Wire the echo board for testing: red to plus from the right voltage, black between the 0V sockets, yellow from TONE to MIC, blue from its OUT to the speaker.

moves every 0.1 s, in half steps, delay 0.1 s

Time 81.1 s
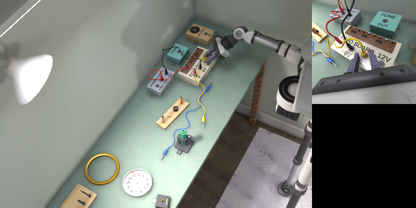C554 R525902609425565489486500599028e643865562

R550462499497504495500e537466491
R542468483488512486500e535452495
R521484463479520478517
R502500447473528472500
R492506440471532469500
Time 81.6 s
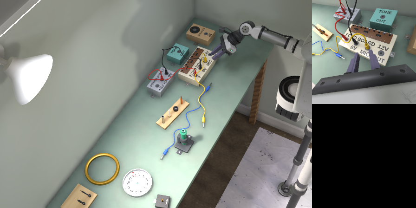C554 R534895605431572490496511599028e650854561

R488510435468532466500e487430519
R485510434468532466500
R486510436468534466500
R487510433467534467500
R489510432467534467500e458450520
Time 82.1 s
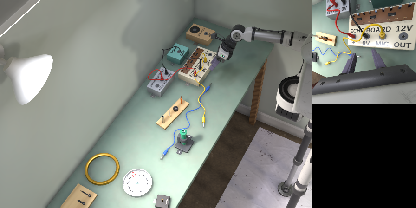C554 R531897589451586486530532590045e644839566

R486508432467532467500
R486506432468532466500
R486506432468532466500
R487508430468534466500e450472516
R486506432468534469500
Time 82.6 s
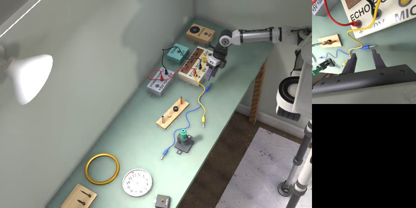C554 R528899571471591472564540566045e631830571

R486506432468532469500
R486506432467532467500
R485504430468532466500e449496511
R485502430468532466500e453494509
R485502430470532468500
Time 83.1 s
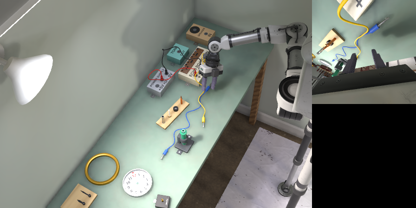C554 R524900554487587453589532533045e619828574

R484504433468534469500
R484502433468532469500
R485502437472530471500
R487502448477524475500e475506503
R490502458481520479500
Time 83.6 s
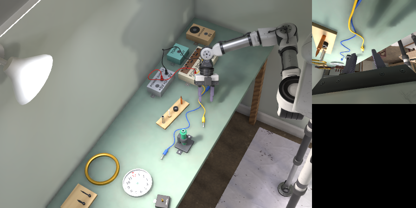C554 R521901538493575434599510501045e611831575

R492500471485514486500
R495500479490510493500
R497500490495504496500
R499500496499502498500
hold
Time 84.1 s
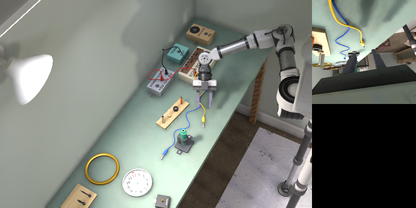C554 R519901532494569428600500492045e609832575

hold
hold
R498506494500500500483
R497514485
R496528473
R495538465
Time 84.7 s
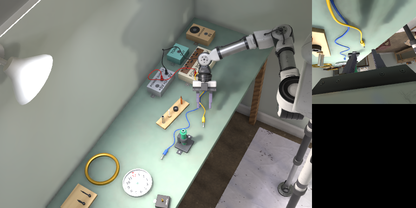C554 R519903530494569428600500491043e608834575

R495544465
R495544469
R496540481e486516500
R498536487
R499526496
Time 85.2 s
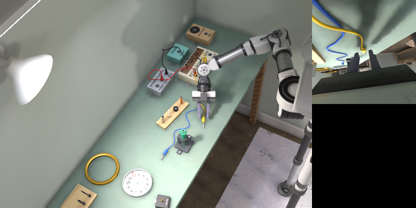C554 R518913523494569428600500492028e605839575

R499516498
R500510500
hold
hold
R500504500
R500498500501500502472
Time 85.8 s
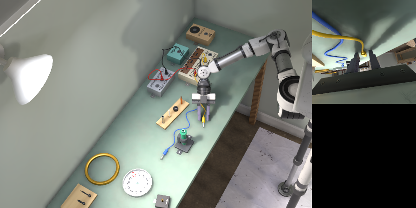C554 R518915522494569428600500491028e604840575

R500496500
hold
hold
hold
hold
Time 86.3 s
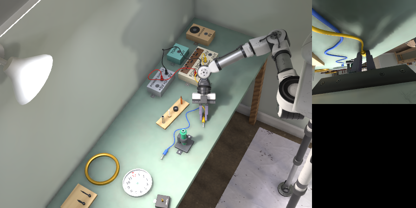C554 R518915522494569428600500491013e605840575

hold
R500506500
R500512500
R500512500
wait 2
R500498500
R500480500
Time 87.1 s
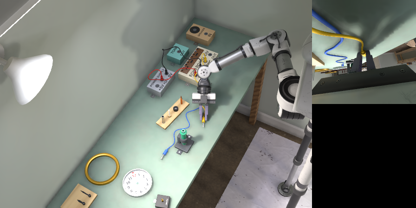C554 R518915522494569428600500491013e605840575

R500446500
R502418503502500499500e509446499
R510408525507500500500e519430496
R520412549513500501500e536426492
R530424577516500506500e552434487
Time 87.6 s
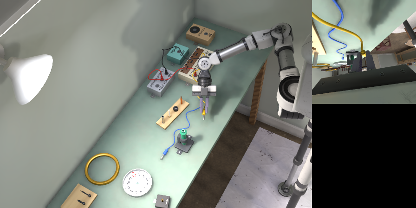C554 R519897527493573432600501491013e610827575

R534438593519498509500
R536448602521498512500
R534456606524498513500e552464483
R533462609525496514500e549468482
R529466610526494516500e540474484
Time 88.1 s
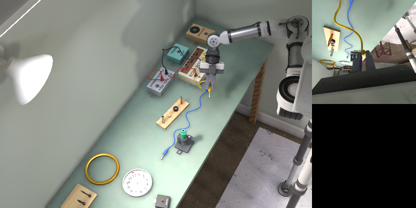C554 R528883552486583446599513494013e624816571

R527470611527494518500e538484485
R523470611527492518500e537490486
R517470610528492519500e529494489
R512472610529490521500e521496492
R505476607532488521500e518502494
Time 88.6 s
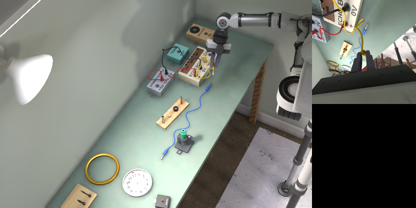C554 R533876580475590465596529506013e632814567

R501478605533484523500e513508498
R491480602535482525500e508516501
R485480599535482525500e501516504
R474484592536480523500
R465484586538476522500
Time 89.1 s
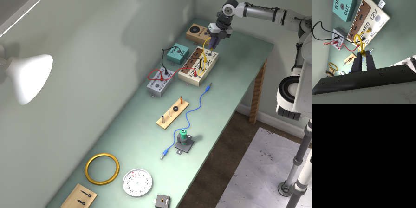C554 R531871605460591487585542531013e633817568

R457490577538474522500
R449492570537472521500e475528513
R441494562537470521500e466524514
R435496554537470518500
R428500544536468516500
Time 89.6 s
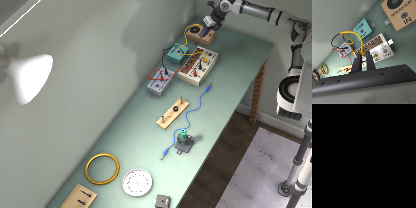C554 R518869622446584503566541563013e626824572

R425504536536466513500
R422510528535464512500
R422518521535464512500e445532512
R423528516534464510500
R429538511532464507500
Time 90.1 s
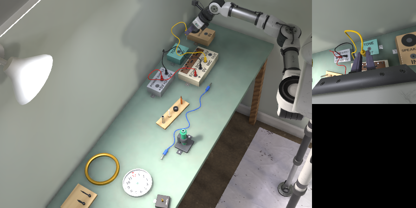C554 R499872629435576509538522590013e613834575

R443546506531462505500
R457554501530462504500
R476554500524466503500e477538499
R490550500517472500500
R500538500510480500500
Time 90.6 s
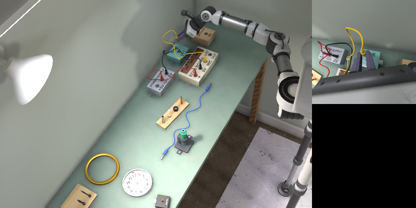C554 R489885630431572505509502600013e604844575

R500530497504488499500
R500514500502494499500
hold
hold
hold
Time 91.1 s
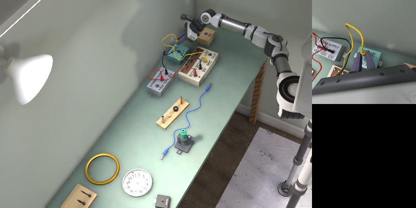C554 R489889630431573502503500600013e603847575

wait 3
R502506499
R506514498
R508524497
R506528498
R503528498
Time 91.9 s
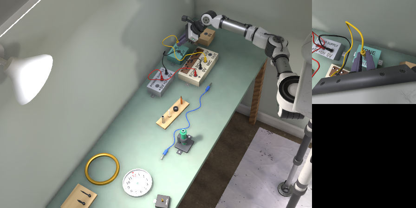C554 R490892629431573502503500600013e604849575

R503522500
R501518502
R500516500
R499516498
R499516498
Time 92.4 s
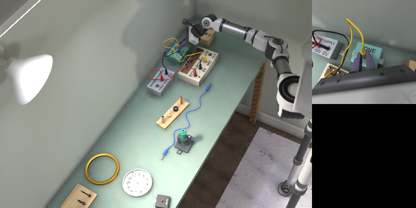C554 R491897629431573502503500600013e604852574

R500512500
hold
hold
R500512500
R500522500e497506500
R501530502e499506498
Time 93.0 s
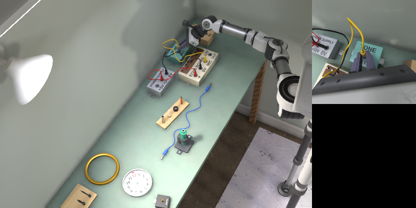C554 R491899629431572502503500600013e604854574

R503534500499500496500
R503536500
R503544500499500491500
R500544500
R497530500499500491500
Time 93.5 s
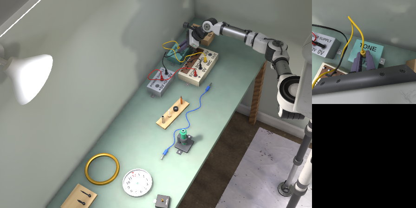C554 R491903629431572502503500600013e603855574

R498518501
R498510501499500496500
R498504501500500500500
R498500501
R498498501
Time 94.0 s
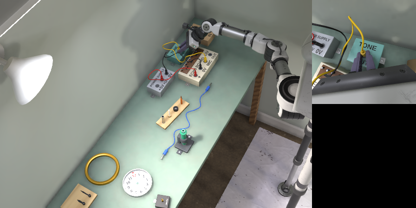C554 R491904629431573502503500600013e603855574

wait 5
R498496501501500502515
hold
hold
hold
R500500500
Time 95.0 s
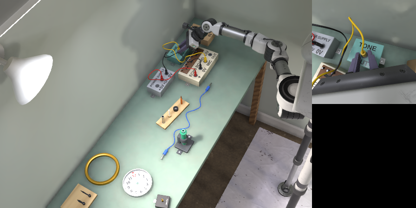C554 R491903629431572502503500600028e603855574

hold
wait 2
R512492499
R524480500
R539454499
R548432498500498497500e547460504
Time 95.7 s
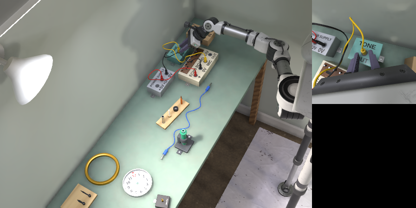C554 R495899629431572502503500600028e608853574

R547412496505494489500e536434506
R540402494511488480517e513418508
R525404480515482470500
R519418464519480462500
R515442445522478458500e485408496
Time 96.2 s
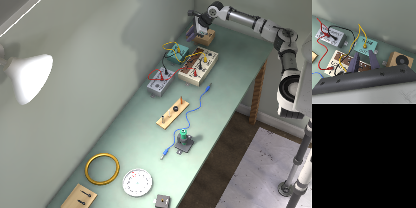C554 R504877626446584503491490599035e612834575

R520460434523476457500e487410492
R522480423523476457500e492424489
R521490416522476458500e486428488
R525502414522476458500
R522500413522476458500
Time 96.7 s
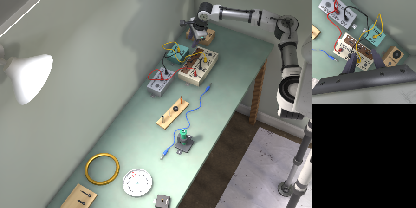C554 R509871607477596514466479591045e609814572

R523504412522476458500e470460489
R523504412522478458500e465474493
R525510414522478458500e460494499
R521516416522478458500e451500500
R520530417520478459500
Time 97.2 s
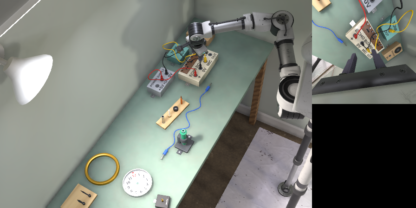C554 R515873585508595531441479578045e601809571

R518544421521478461500
R517554427521478461500
R516564432519480462500
R514572444518480463500e411508482
R512576455517482466500e412512479
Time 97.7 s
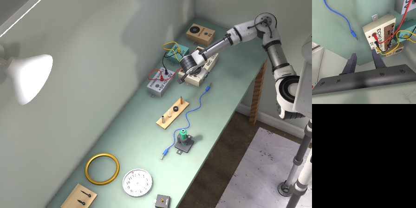C554 R520887568530581551422490562045e582809568

R508570473515484472500e424522483
R504562485511488477500
R502546496508492484500
R500530500505494489500
R498514501
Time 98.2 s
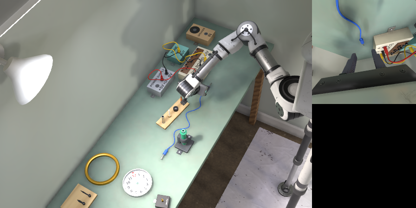C554 R521901564538569562415500553045e568815565

hold
hold
R500500500
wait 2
R503506505500500500484
R510514510
R517528520
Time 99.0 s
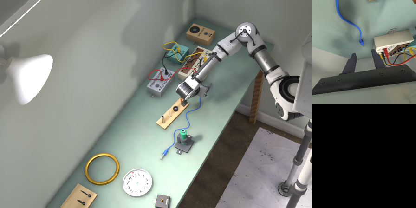C554 R521902564538569562415500553045e568817566

R521538527
R522544528
R517544524500502500500
R512540516e500516503
R506534508e496514501
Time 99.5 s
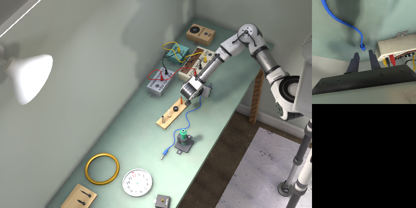C554 R526912570539569561415500553029e571822568

R504524502
R500516500
hold
hold
R500506500498500501471
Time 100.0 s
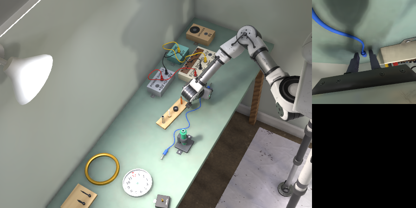C554 R527915571539568562416500554029e570823568

hold
hold
hold
hold
hold
hold
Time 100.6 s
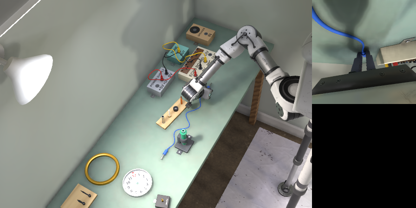C554 R526915571539569561416500554012e570823568

hold
R500494500
R501478502
R507452503498500501500
R517436503495500503500
R542436507487500509500
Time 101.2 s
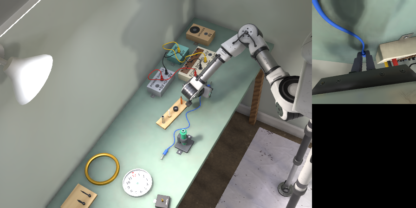C554 R527909571538570561416500554012e575818569

R570444512480500517500e621436512
R590456517477500519500e660458514
R594462519475500520500e679486507
R594472522473502521500e687504494
R591474524473502524500e691524479
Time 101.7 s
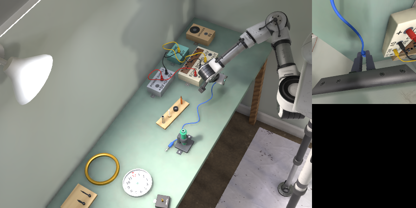C554 R545897574527584547416497554012e614810570

R587476526471504525500e683534464
R582478530470504526500e668532447
R574480536468504528500e647530437
R564482538466506529500e625536438
R552486542463506531500e595546447
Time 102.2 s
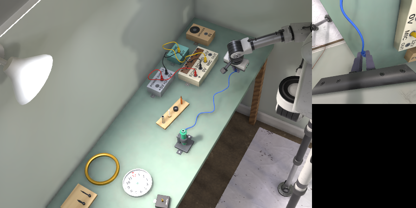C554 R565891582506597522419492557012e653818558

R538490547463508531500
R519492551463508534500
R501494553462508532500
R482496557463508531500
R464498560464510528500e464554533
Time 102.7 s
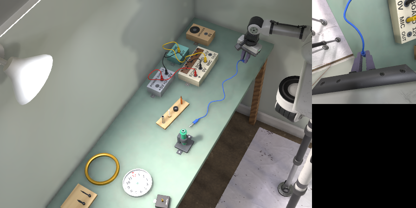C554 R571889594479597490425490566012e661833554

R447498560465510527500
R433498557467510526500e432544546
R420500557469510525500e418538551
R413498557471510521500e407532549
R411498554476508517500e400526546
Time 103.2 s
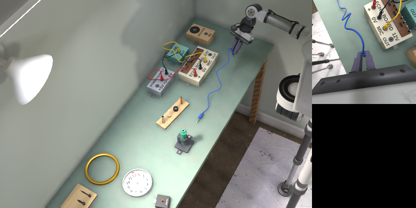C554 R556888609456583466433495574012e643844566

R412496548480508514500e400516539
R422502538485508510500e415516526
R433500530490506507500e428506519
R452500522
R469500515500502503500
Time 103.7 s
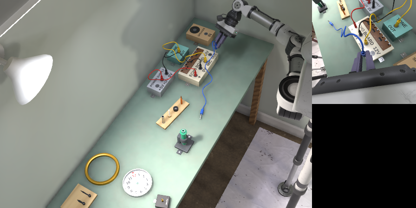C554 R536888619447573457437500578012e622847573

R486498508501502502500
R495500503
hold
hold
hold
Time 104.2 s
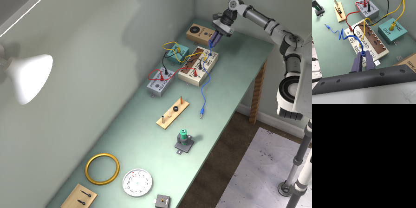C554 R533888620446573458438500579012e620847573

hold
hold
hold
R497508500
R494516502
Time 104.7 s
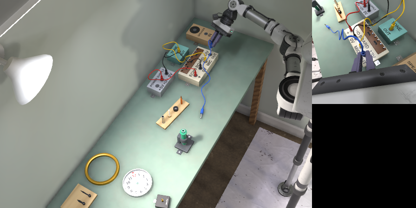C554 R533888620446573458438500578012e620847573

R494524502
R495524503
R497524502
R498520501
R500516500
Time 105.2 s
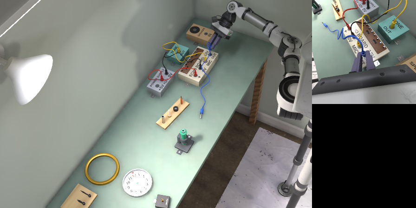C554 R532894621446573458438500578012e619850573

R500514500
R500516500
R499516498
R500512500
R500504500
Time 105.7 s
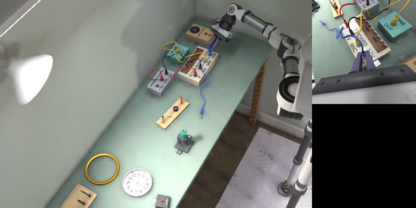C554 R532898621446573458438500579012e618852573

hold
hold
R500510500
R500520500e499504498
R501528502e497506500
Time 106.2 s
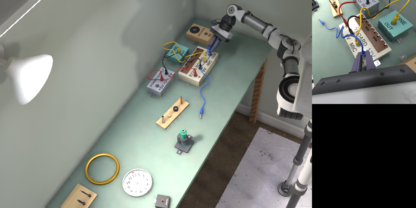C554 R532899621446573458438499578012e618852573

R503532500500500497500e497506500
R504536502501500494500
R503542500504500492500
R502536499
R499522498
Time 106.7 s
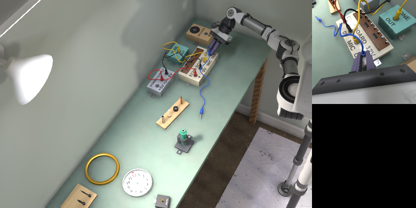C554 R532903621446573458438500578012e617853573

R502516499
R502508499500500497500
R502502499500500500500
R502498499498500501500
hold
R502498499498500501500
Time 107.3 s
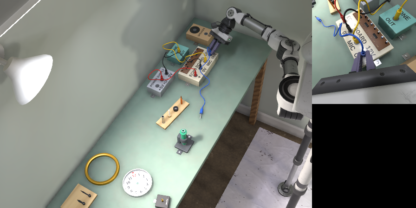C554 R532903621446573458438500579012e618854573

hold
hold
R502498499498500501516
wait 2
R500498500
hold
